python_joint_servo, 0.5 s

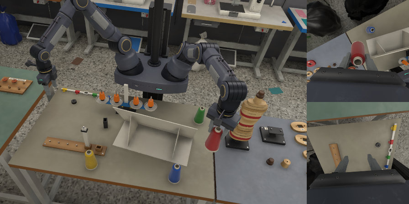R joints 35 21 -2 91 -18 57 -117, 395 -497 237, 0 0 -100, -100 0 0, 60. L joints -1 55 -24 22 0 100 -44, 640 334 372, 0 0 -100, -51 -86 0, 44. Torso joints 569. Base. Camera 1260 121 1099, -71 -6 -70, -14 99 6
right.servo_j([0.609, 0.371, -0.029, 1.589, -0.323, 0.993, -2.051])
right.gripper.move(0.060)
left.servo_j([-0.009, 0.964, -0.416, 0.391, -0.007, 1.745, -0.759])
left.gripper.move(0.044)
torso.move(0.569)
base.move(0.000, 0.000, 0.000)

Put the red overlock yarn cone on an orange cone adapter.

left.servo_j([-0.290, 0.632, -0.415, 1.017, -0.113, 1.520, -0.802])
left.gripper.move(0.028)
